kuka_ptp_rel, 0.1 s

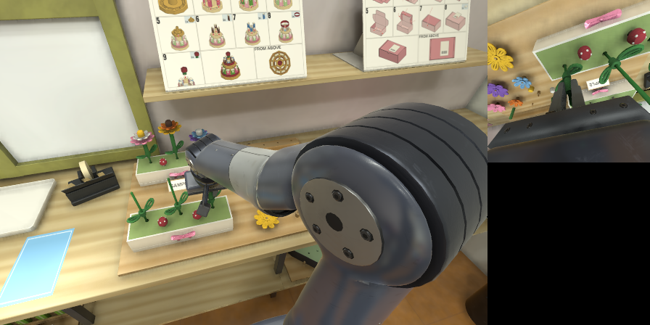R joints -20 12 103 -11 43 26, 465 118 142, 40 1 -92, 0 100 1, 12. Torso joints 360. Base. Head -14 41. Camera 22 133 634, 73 -18 -66, -24 -97 0

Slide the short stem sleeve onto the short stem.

GRIP(0.2)
